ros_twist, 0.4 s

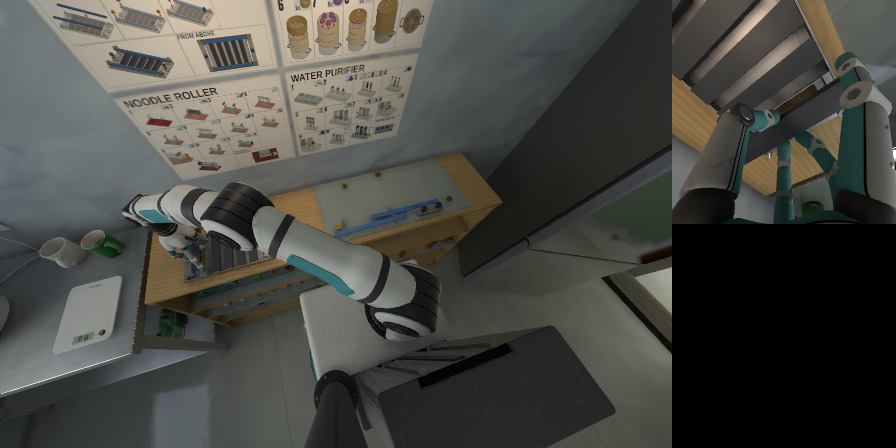R 486 563 876, 0 0 -100, 0 100 0, 29, tips 0 -23 146, 89 -29 145, 13 19 146, -13 19 145, -94 -30 144. Base. Camera 7 171 1631, 49 -15 -86, -30 -96 0

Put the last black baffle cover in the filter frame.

twist: {linear: {x: 0.005, y: 0.008, z: -0.050}, angular: {x: -0.21, y: -0.04, z: -0.02}}
gripper: {position: 0.014}
thumb: {thumb_x: 0.000, thumb_y: 0.000, thumb_z: 0.000}
index: {index_x: 0.000, index_y: 0.000, index_z: 0.000}
middle: {middle_x: 0.003, middle_y: -0.003, middle_z: -0.001}
ring: {ring_x: 0.000, ring_y: 0.000, ring_z: 0.000}
little: {little_x: 0.000, little_y: 0.000, little_z: 0.000}
cmd_vel: {linear: {x: 0.000, y: 0.000}, angular: {z: 0.000}}
